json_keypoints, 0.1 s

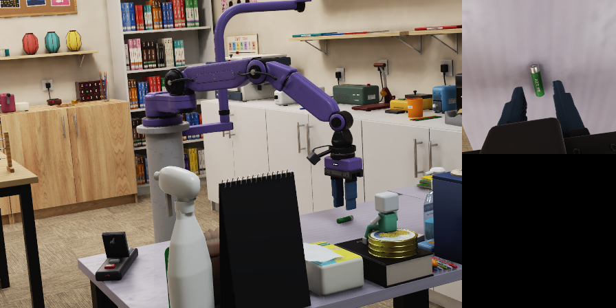R 599 260 51, 0 0 -100, 99 13 0, 36. Camera 2161 -808 504, -89 43 -16, 44 89 -7
{"arm": {"points": [599.4, 259.9, 170.9, 571.2, 256.1, 51.1, 626.7, 263.6, 50.8]}}

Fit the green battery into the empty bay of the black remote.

{"arm": {"points": [597.6, 262.5, 149.9, 569.4, 258.7, 30.0, 624.9, 266.1, 29.8]}}
